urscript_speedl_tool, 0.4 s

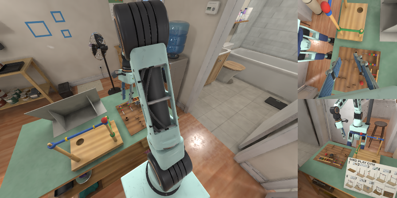R -145 462 471, -13 96 -25, -82 4 57, 50. Base. Camera 750, 0 70 71, 100 0 0

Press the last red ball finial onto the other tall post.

speedl(in_tool([-0.225, 0.019, 0.059, -0.18, -0.06, 0.68]), a=5)
rq_move(168)
set_base([0.000, 0.000, 0.000])
